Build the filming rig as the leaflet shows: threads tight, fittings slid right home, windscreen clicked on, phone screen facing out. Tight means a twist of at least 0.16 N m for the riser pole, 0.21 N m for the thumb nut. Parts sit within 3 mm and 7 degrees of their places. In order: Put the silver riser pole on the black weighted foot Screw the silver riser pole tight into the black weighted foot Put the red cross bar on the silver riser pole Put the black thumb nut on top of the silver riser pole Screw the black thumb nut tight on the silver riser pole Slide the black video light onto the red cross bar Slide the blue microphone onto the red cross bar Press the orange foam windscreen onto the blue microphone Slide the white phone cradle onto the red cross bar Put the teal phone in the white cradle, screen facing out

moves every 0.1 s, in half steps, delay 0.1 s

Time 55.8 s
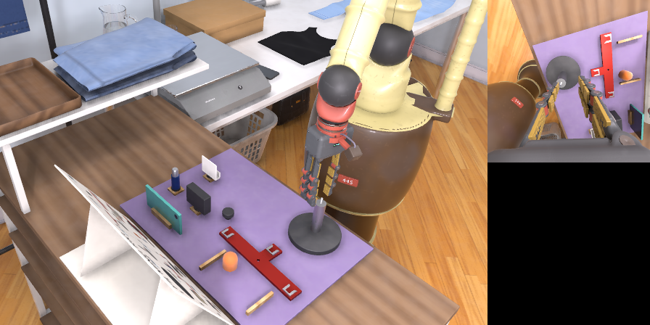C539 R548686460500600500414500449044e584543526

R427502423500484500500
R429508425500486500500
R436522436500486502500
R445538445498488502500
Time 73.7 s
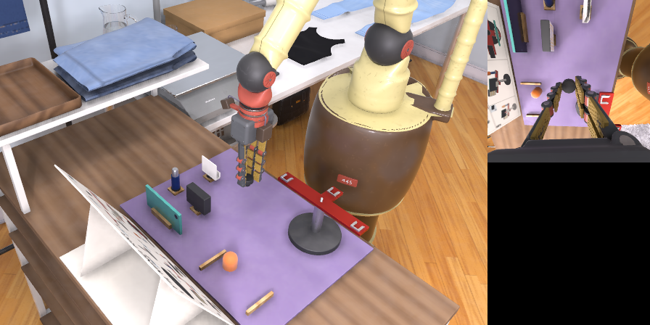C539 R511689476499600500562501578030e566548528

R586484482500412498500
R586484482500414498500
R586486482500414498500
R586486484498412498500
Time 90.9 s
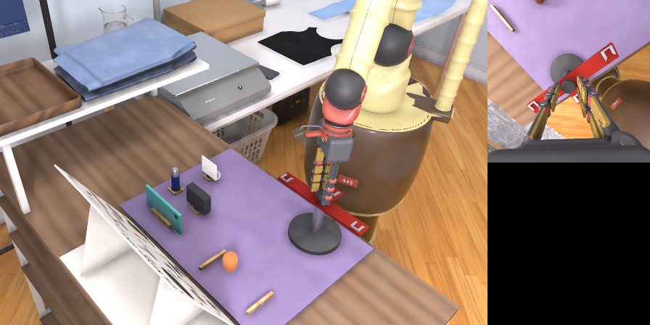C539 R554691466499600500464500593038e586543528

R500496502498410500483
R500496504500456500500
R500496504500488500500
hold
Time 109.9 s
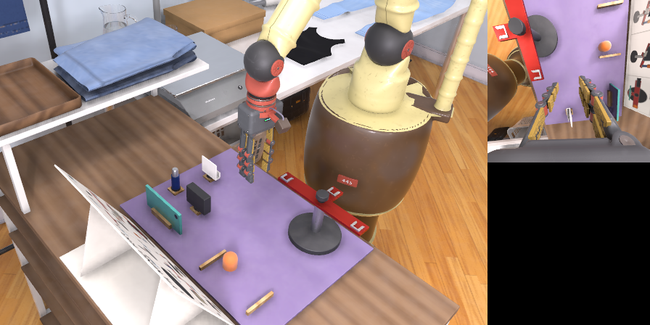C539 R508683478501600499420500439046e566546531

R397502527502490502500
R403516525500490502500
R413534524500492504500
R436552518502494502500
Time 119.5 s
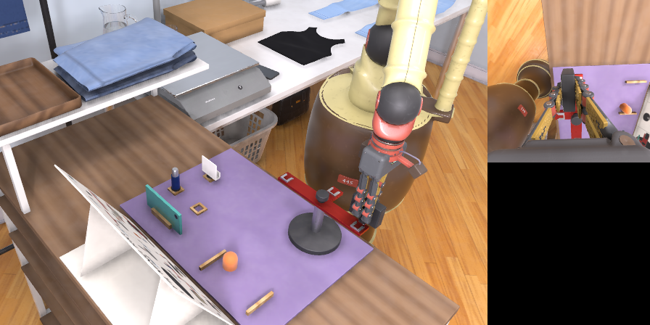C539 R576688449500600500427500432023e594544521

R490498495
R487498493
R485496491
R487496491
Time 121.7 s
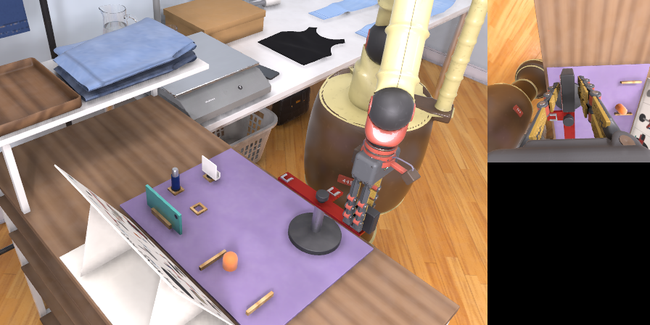C539 R572688445500600500427500432041e592545518

R496438504
R489418511500500500505
R462416523
R432434538
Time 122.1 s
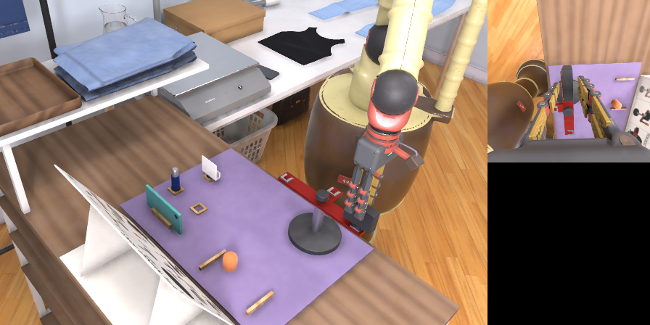C539 R570675446499600500427499432041e593540528

R409462548
R399484551
R399498555
R398500557
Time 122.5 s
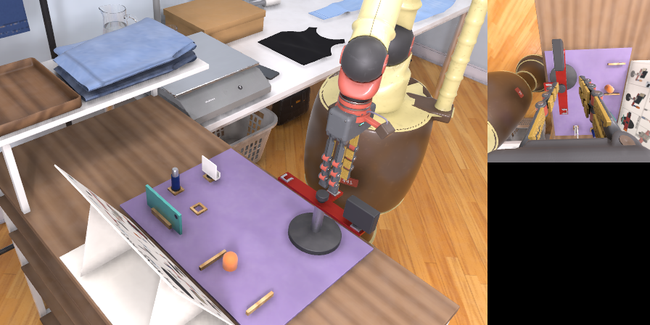C539 R554668454500600499427500432046e590538533

R398498557
R396498557
R396498557500500502500
R396500557
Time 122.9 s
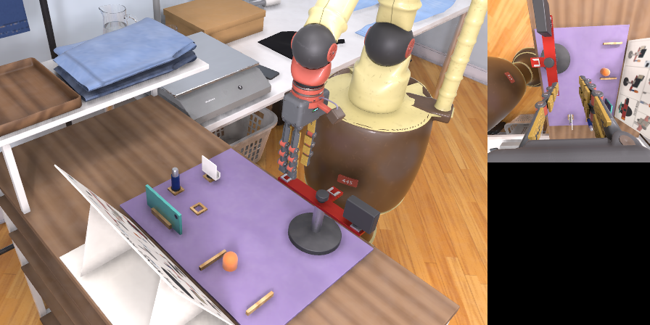C539 R530668467501600499427500432046e581539536

R396500557
R398500557
R398498557
R398498557
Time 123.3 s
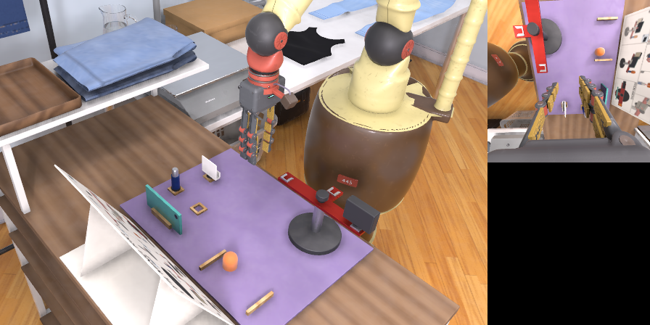C539 R508668479501600499427500432046e572541537

R398498557
R399500555
R399504555
R401512553
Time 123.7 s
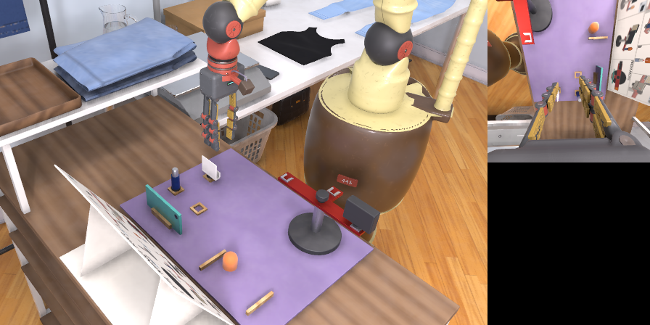C539 R487668490501600499427500432046e561544538

R407528550
R417544547
R436558538
R453564528
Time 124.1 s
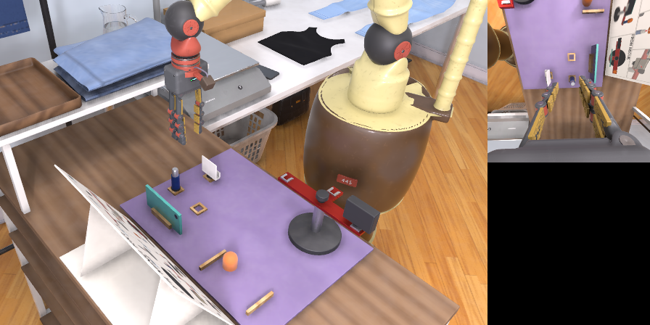C539 R470674499501600499427500432046e550550538

R470572517
R481576512
R491572507
R496560504
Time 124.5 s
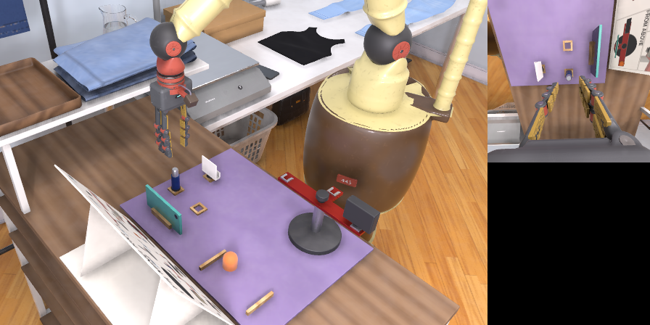C539 R461691504501600500427500432046e538560536

R500542502
R504530502
R504514502
R504506500
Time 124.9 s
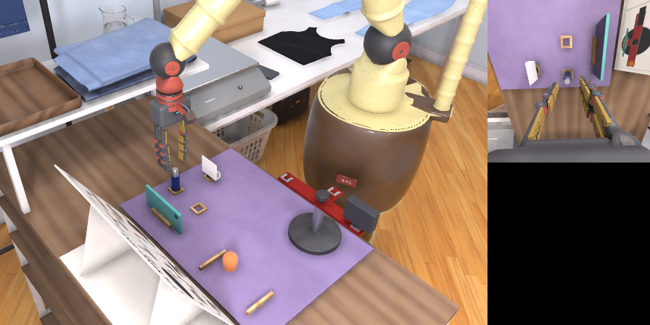C539 R461700504500600500427500432046e535563535

R502500500
hold
hold
hold
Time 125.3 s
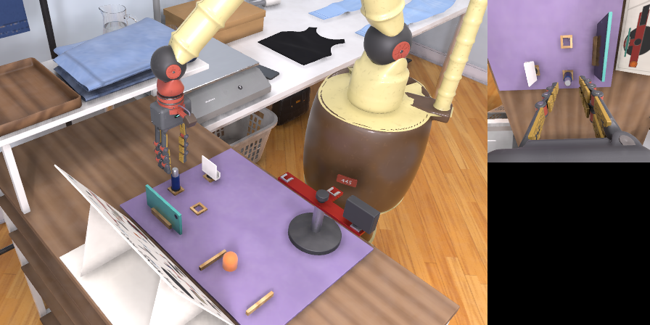C539 R461701504500600500427500432046e535564535

hold
hold
R506496501
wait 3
R502506500
R504520500
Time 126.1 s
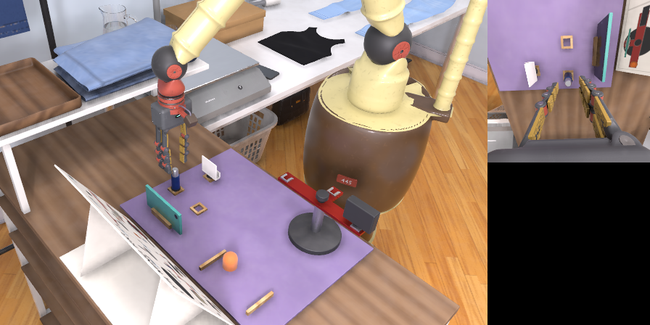C539 R461701504500600500427499432046e535564535

R504540502
R504552502
R504552502
R504544502500500502490
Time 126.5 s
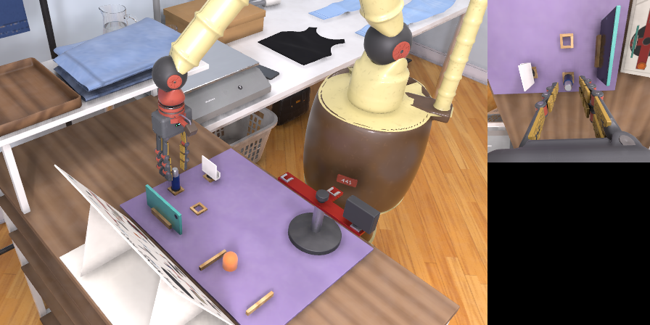C539 R461709504500600500427500432046e532568534

R502528502500500502500
R504518502
R502508500
R502504500
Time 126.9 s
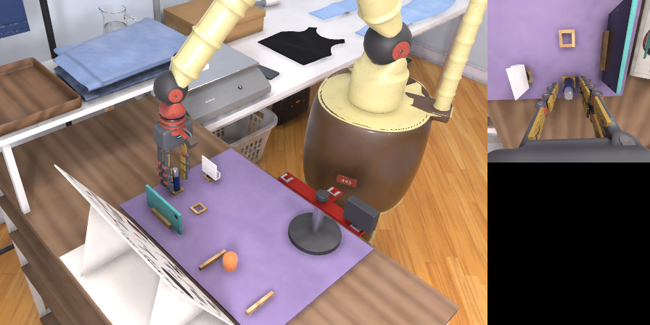C539 R461717504500600500427500432042e529572532

hold
hold
R504496502500500500476
hold
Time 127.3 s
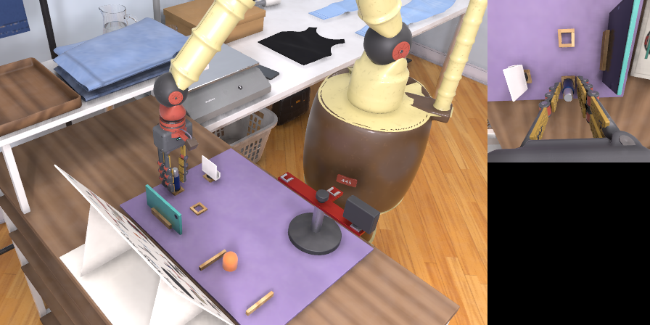C539 R461718504499600500427500432036e529573532

hold
hold
hold
hold
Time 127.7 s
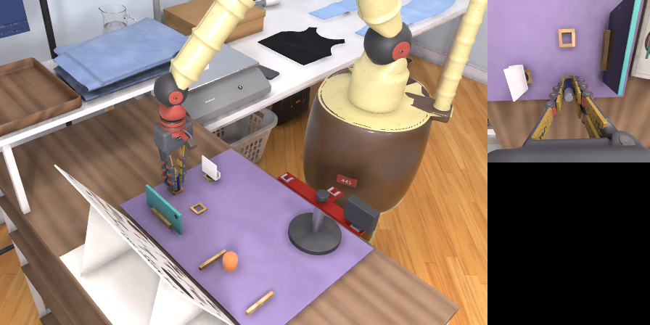C539 R461718504500600500427500432021e529572532

hold
hold
hold
hold
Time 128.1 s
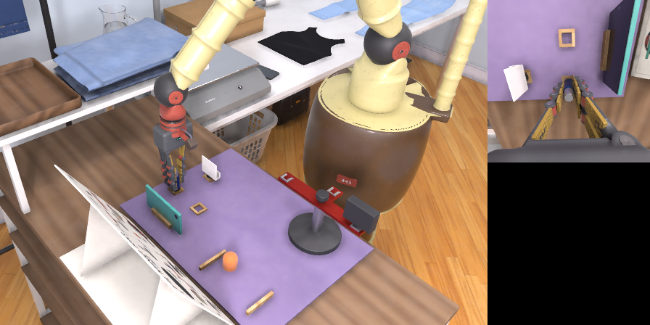C539 R461718504500600500427500432021e529572532

R502486500
R502474500
R502456500
R502444502
R502444502
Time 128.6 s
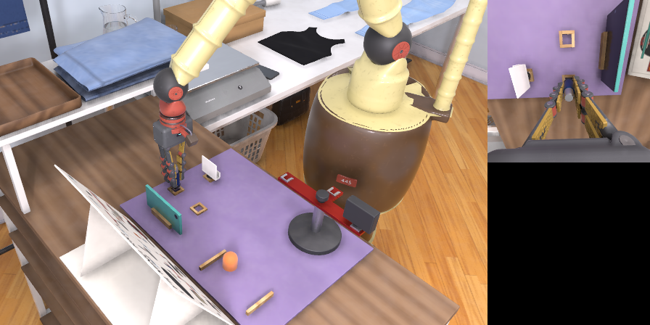C539 R461712504499600500427499432021e532568533

R504454500
R502468500
R502476500
R502484500
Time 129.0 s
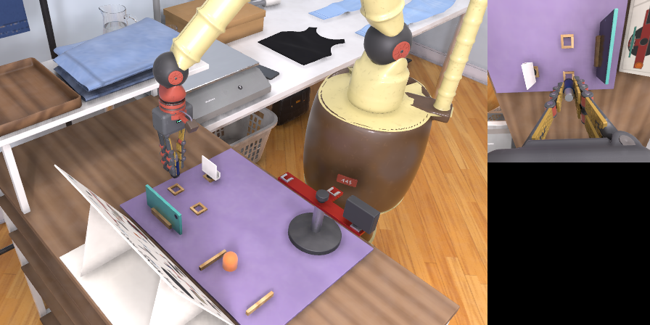C539 R461704504500600500427500432021e535565535

hold
R504494502
hold
hold
hold
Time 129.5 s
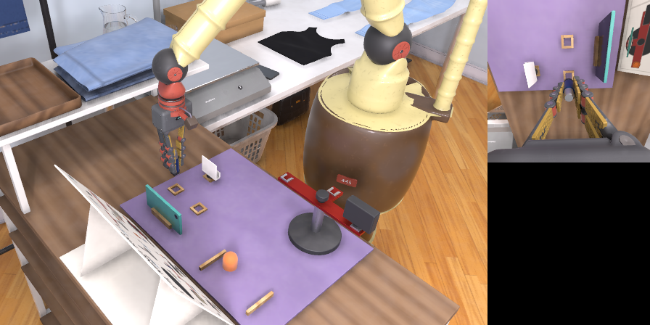C539 R461702504500600500427500432021e535564535

R502482500
R504466500
R512438499
R524418498
R549412492
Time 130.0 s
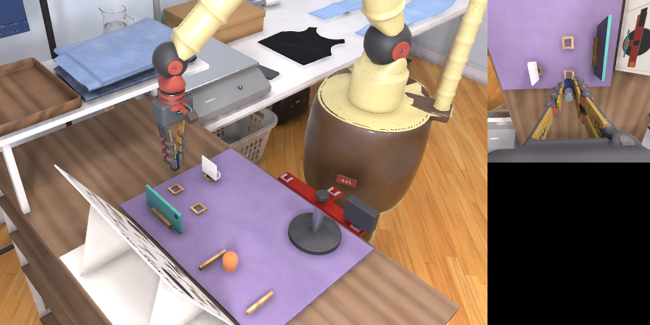C539 R462696504500600500427500432021e538561536

R578428487
R600454481
R610476480
R614492480
